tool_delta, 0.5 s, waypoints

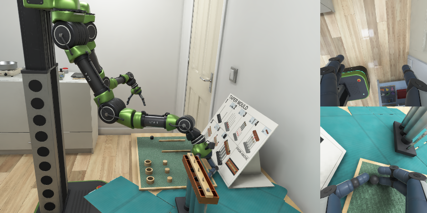R 207 567 797, 6 67 -74, -90 -29 -33, 17, tips 0 -17 129, 12 16 131, -12 17 131. L -172 658 1953, 1 100 1, 99 -1 -11, 126, tips 0 75 145, 12 -74 147, -12 -74 147. Base. Camera 1407, 2 33 95, 100 -5 0

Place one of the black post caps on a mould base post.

R499500501500500500493t500501500i500491500m500498499 L500500500500500500500 B500500500
